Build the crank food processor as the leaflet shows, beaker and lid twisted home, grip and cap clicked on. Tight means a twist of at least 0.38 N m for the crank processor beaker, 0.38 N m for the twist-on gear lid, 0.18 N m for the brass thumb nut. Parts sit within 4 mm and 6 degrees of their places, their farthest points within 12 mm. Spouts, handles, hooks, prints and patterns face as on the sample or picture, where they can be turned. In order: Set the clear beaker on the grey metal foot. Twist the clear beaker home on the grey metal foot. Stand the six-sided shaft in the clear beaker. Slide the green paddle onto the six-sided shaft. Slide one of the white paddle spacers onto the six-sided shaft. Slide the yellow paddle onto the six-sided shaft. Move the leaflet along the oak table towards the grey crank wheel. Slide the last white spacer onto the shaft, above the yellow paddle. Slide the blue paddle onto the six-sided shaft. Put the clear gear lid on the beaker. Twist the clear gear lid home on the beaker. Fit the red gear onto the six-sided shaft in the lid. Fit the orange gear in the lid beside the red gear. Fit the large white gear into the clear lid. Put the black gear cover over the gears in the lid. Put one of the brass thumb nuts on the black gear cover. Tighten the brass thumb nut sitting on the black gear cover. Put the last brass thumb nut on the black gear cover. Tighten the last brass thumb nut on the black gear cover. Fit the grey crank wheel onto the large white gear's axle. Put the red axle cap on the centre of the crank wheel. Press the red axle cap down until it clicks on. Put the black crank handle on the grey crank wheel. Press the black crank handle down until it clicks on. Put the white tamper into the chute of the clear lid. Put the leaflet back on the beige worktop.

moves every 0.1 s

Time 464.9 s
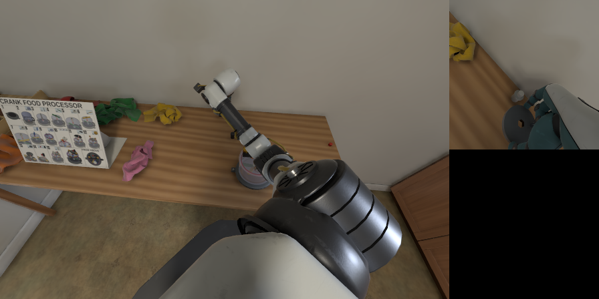C553 R494630405500600500484500599041t515510624i515585625m506545563r490543556l478542551e533613319 E457553

B458479487
B461480488
B463481488
B467483489
B469484490
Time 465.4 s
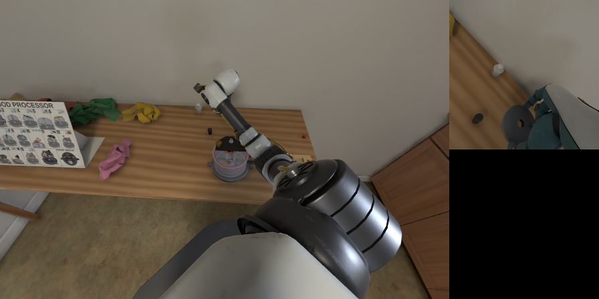C553 R493630405500600500484500599041t516509624i515585625m506545563r490543556l478542551e534613319 E457553

B473486491
B476488492
B481490494
B485492496
B489494497
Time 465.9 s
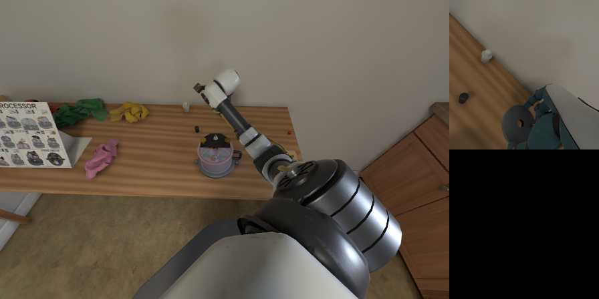C553 R493630405500600500484500599041t516509624i515585625m506545563r490543556l478542551e535613319 E457553

B492496497
hold
hold
hold
hold
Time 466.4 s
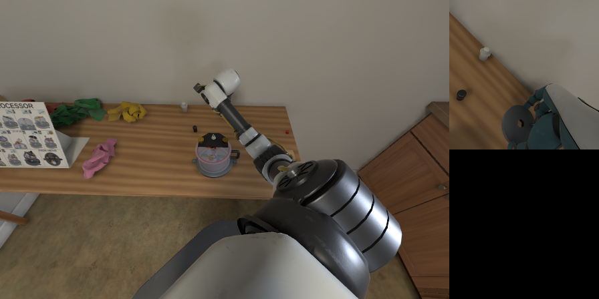C553 R494630405500600500484500599041t516509624i515585625m506545563r490543556l478542551e537613318 E457553

hold
Rt499515499
hold
hold
hold
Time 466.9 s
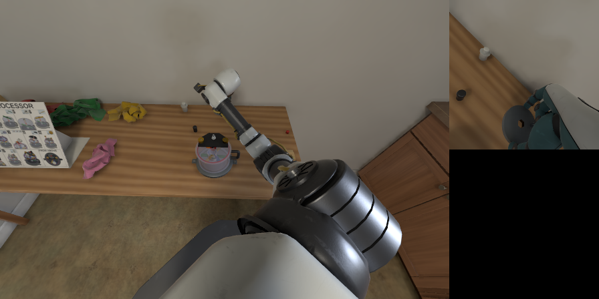C553 R494630405500600500484500599041t515509624i515585625m506545563r490543556l478542551e537613318 E457553

hold
R497498487500506500500
R495497475500512500500
R493497465500516500500t502515499
R492496462500518500500
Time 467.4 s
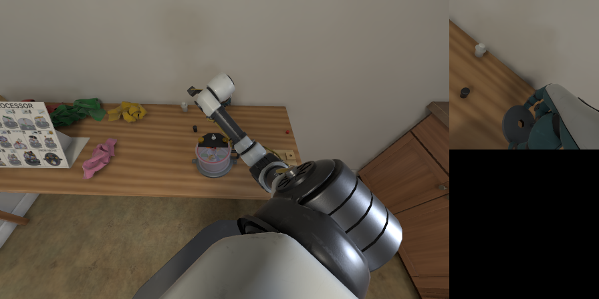C553 R492629395500600500501500600041t515509624i515585625m506545563r490543556l478542551e534618314 E457553

R491497459500519500500
R491497460500519500500
R491498459500520499500
R491499461499519499500
R492502467499516500500
